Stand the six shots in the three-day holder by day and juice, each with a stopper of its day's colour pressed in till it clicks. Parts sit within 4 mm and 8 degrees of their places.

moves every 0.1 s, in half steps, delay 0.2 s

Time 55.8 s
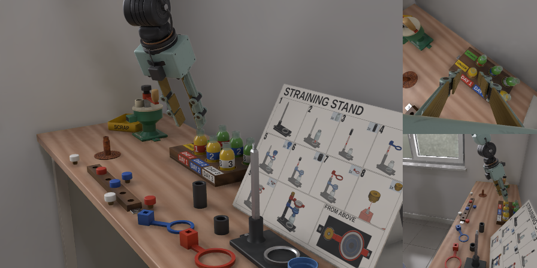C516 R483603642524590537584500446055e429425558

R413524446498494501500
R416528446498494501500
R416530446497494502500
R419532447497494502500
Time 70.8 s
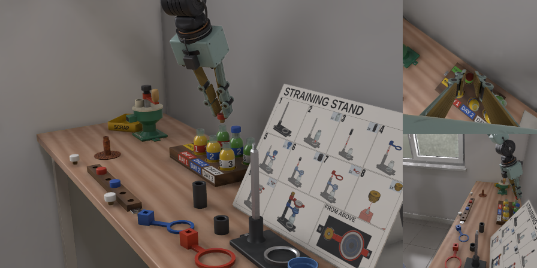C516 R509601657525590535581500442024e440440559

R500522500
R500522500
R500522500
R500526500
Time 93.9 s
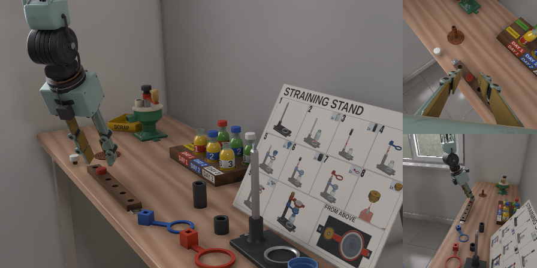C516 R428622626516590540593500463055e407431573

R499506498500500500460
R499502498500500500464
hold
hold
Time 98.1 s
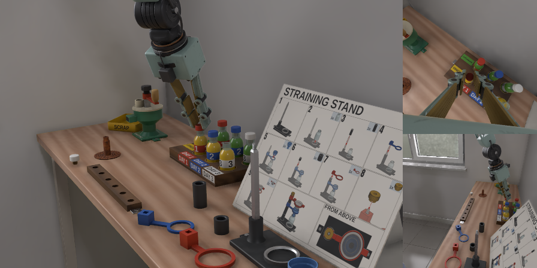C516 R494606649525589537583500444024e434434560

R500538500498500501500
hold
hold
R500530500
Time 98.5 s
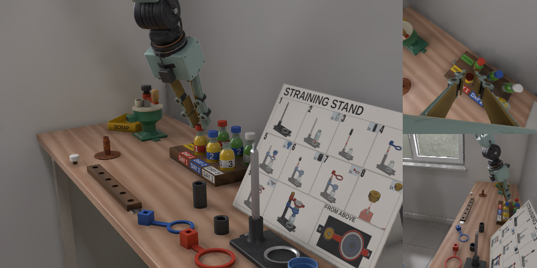C516 R494606649525589538583500444025e434435560

R500522500497500502530
R500514500
R500506500
R501496502
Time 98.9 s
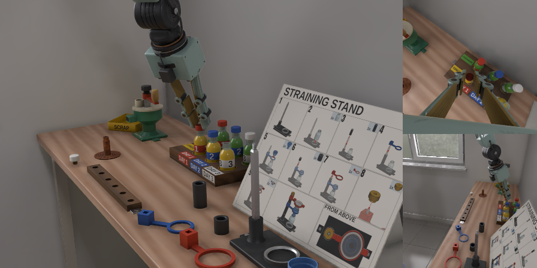C516 R494606649525589537583500444025e434434560

R500486500
hold
hold
hold
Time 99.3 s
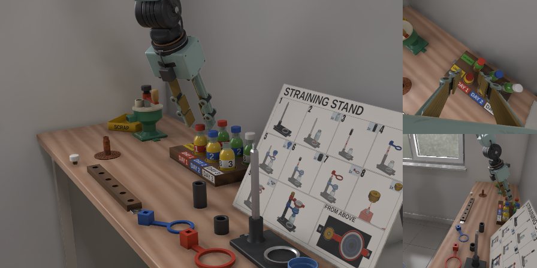C516 R494606649524590536583500444055e434434560

hold
R496486501
R488470501500498500500
R463458504500496500500
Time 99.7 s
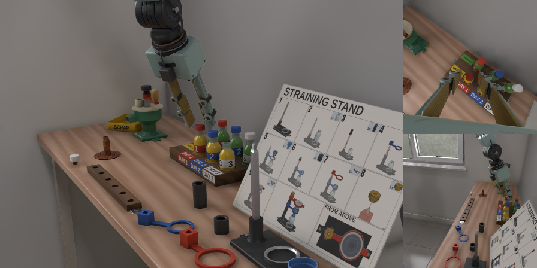C516 R494606649524590536583500444055e434434560

R434462507500492500500
R408476511500490500500
R394492513498488501500
R390508514498488501500
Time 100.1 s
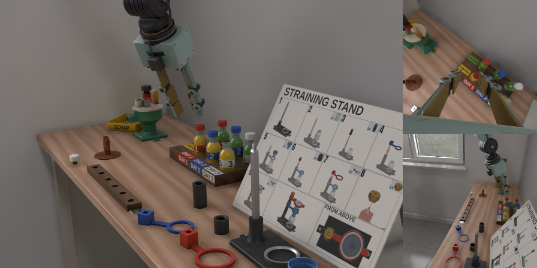C516 R484598650523590538585500448055e429427559

R387516513498488501500
R385520514498488501500
R387522516498488501500
R384524515498488501500
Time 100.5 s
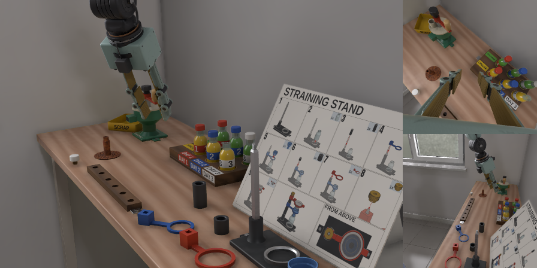C516 R462599652520590540589500455055e418423563

R385526514498486501500
R387530516501486502500
R387530516501486502500
R387534516500486503500
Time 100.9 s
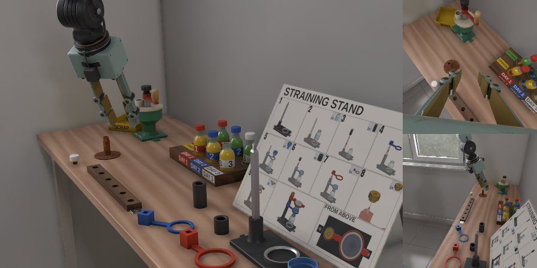C516 R439604654517590541593499463055e406423569

R390534514498486501500
R402534510501488502500
R415532508501490502500
R441530507500492503500
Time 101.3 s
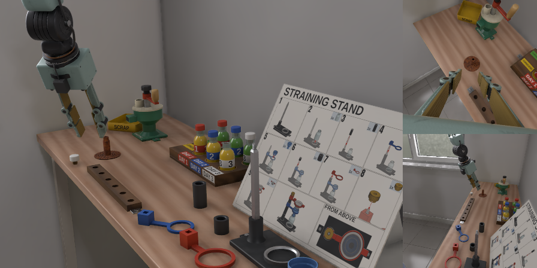C516 R416611657513590542596499472055e393427575

R465524505500494503500
R484514501
R493506500
hold
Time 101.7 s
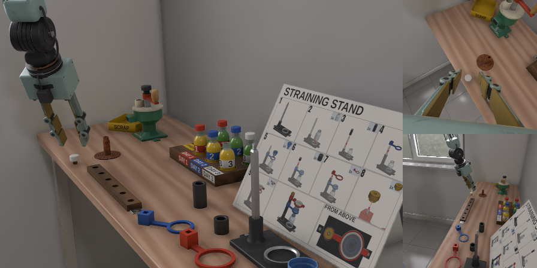C516 R405617659510590543597500477055e386431579

hold
hold
hold
R500514500
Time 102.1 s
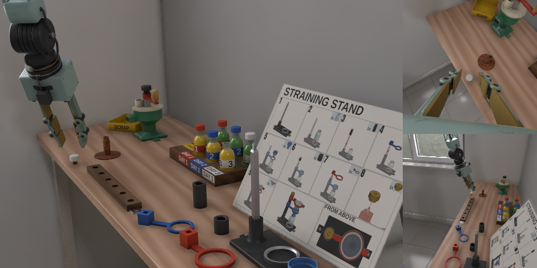C516 R404617658510590543597500477055e386432580

R500526500
R501538502
R500538500500500500460
R500530500502500499460
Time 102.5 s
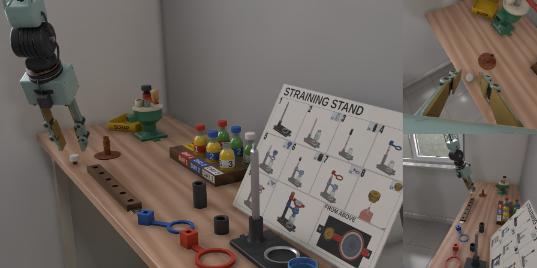C516 R404621659510590543597500477055e386434581

R499518498502500499460
R500506497500500500460
R500502500500500500464
hold
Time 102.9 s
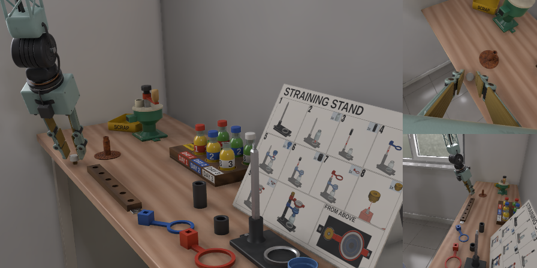C516 R404626658510590543597500477025e387440583

R500500500
hold
hold
R500484500
R506468498
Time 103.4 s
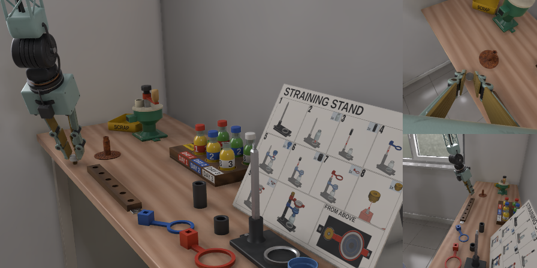C516 R404627658510590543597500477025e387440583

R528452488498504501500
R556450478498508501500
R579452469498510501500
R593458462500512500500
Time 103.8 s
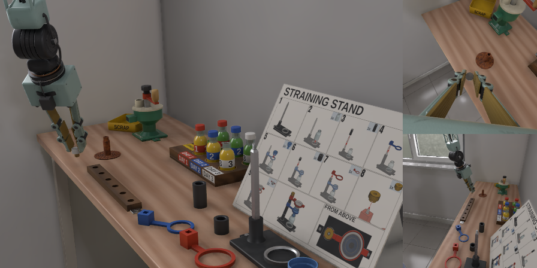C516 R410618656511590543597500474025e390432579

R601466459499514498500
R602470458499514498500
R603474459499514498500
R605476458499516498500
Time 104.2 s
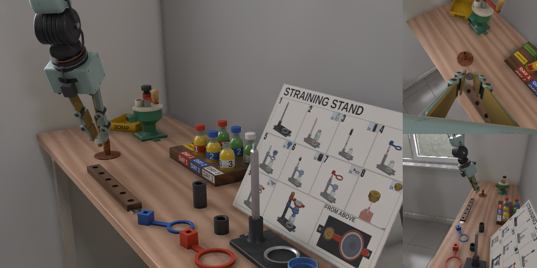C516 R427611649514590542594501467025e399426573

R605478455499516498500
R605478455499516498500
R605478458499516498500
R603480459499514498500
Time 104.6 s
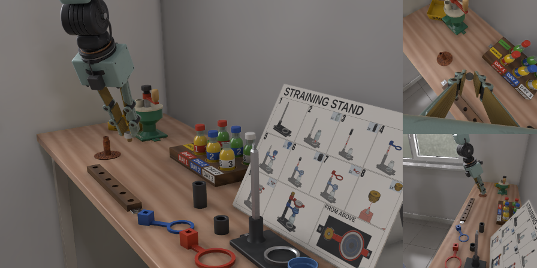C516 R452605639519590540590501456025e415421563

R605480458499514498500
R607482457500514497500
R607482457500516497500
R607484457500516500500
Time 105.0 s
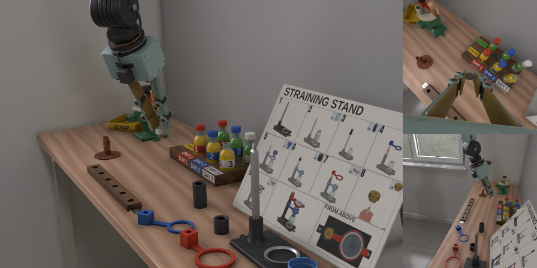C516 R471601631522590538586501448025e424419557

R607486457500514500500
R605488455500514500500
R598492458500512497500
R587494464500510497500
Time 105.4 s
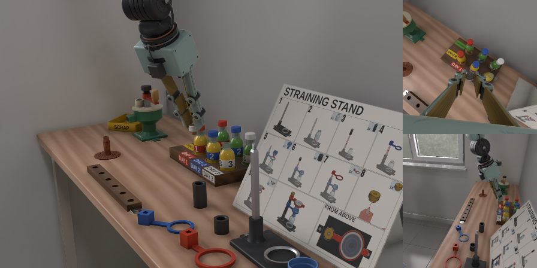C516 R493598622526590535580500440025e435418549

R567502473500508497500
R545506481502506499500
R526506489
R511504492
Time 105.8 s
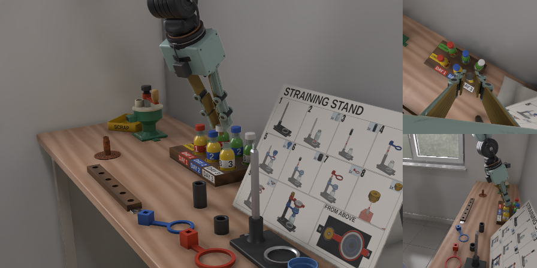C516 R508598616529590533576500434025e444420543

R503502498500500500500
R500502500
hold
hold
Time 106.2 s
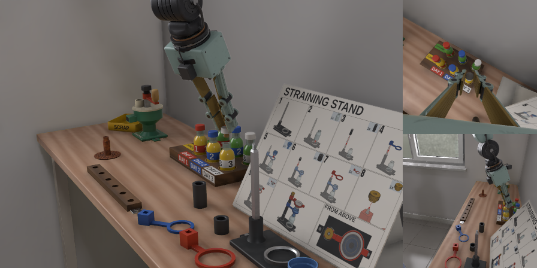C516 R510599615529590533575500434025e446421542

hold
hold
R498506501
R500514500
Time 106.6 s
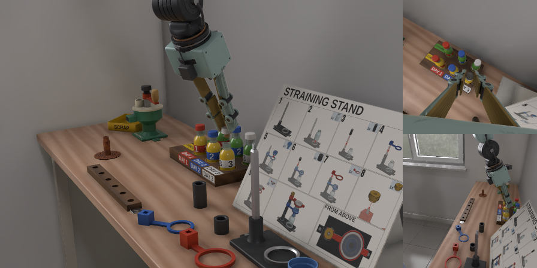C516 R510599615529590533575500434025e446421542

R502522499
R500522500
R500522500
R499524498
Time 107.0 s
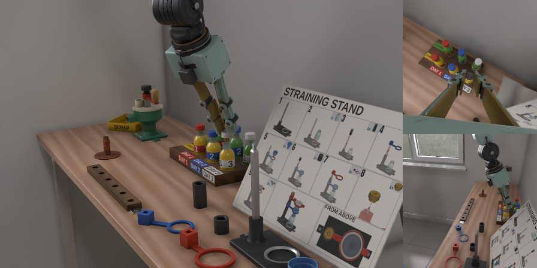C516 R510602615529590533575500434025e447424544

R497524500
R500522500
R501524502
R501530502
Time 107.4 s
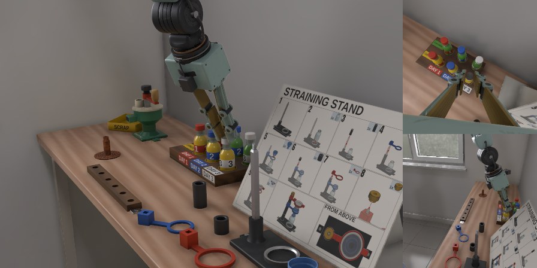C516 R510606615529589534575500434025e448426545

R501536502
R501540502
hold
hold
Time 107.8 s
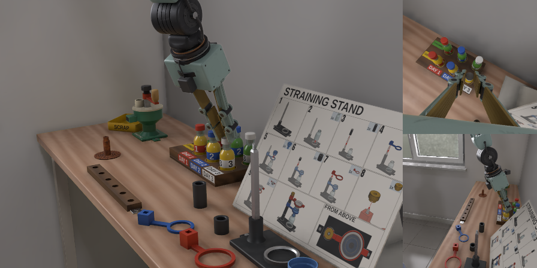C516 R510606615530589534575500434025e448427545

R501532502
R501522502497500502530
R501514502
R501506502
R504496502
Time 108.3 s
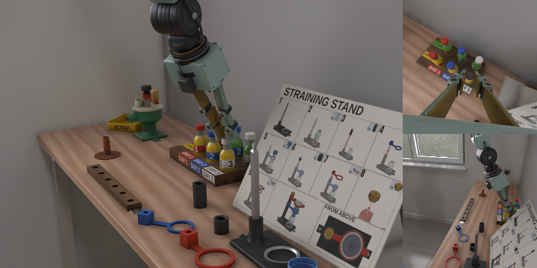C516 R510606615530589534575500434025e448427545

R500486500
hold
hold
hold
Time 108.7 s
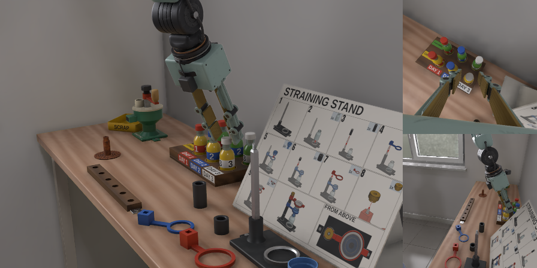C516 R510605615529590533575500434055e448426545

hold
hold
R500486500
R500472500
R498448501
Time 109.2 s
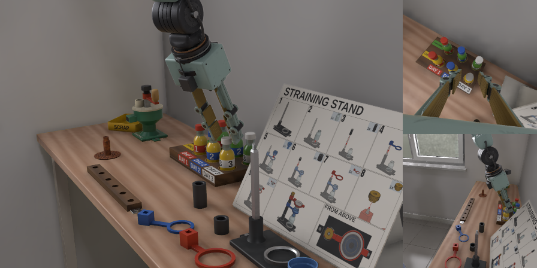C516 R510605615529590533575500434055e447426545

R494432502498500501500
R489416505
R484408509497498502500
R484414511
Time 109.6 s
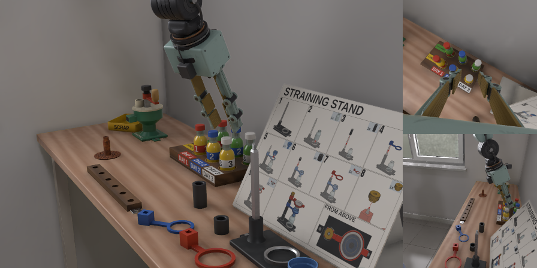C516 R509593615529590533575500434055e443415540

R485426510497498502500
R489448508498498501500
R492466506
R495484503
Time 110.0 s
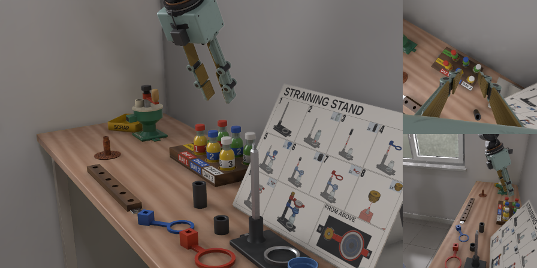C516 R506578617528590532576500435055e437406537

R498492501
hold
hold
hold
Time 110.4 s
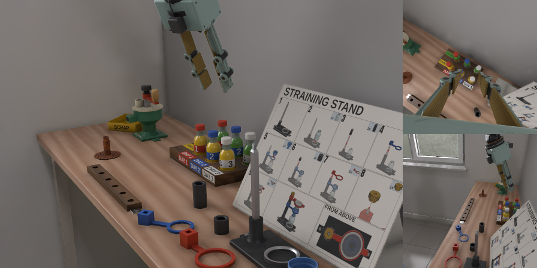C516 R505573618528591532576500435055e435403535

hold
hold
hold
hold
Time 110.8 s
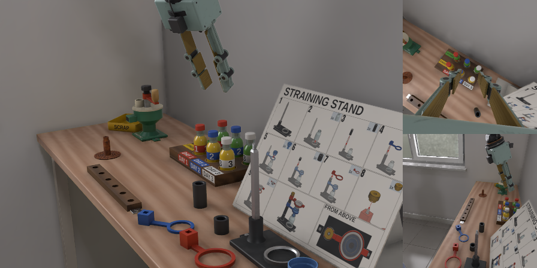C516 R505573618528591532576500435055e435403535

hold
hold
hold
hold
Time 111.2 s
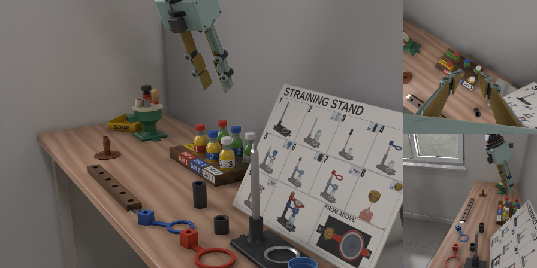C516 R505573618528591532576500435055e435403535

done
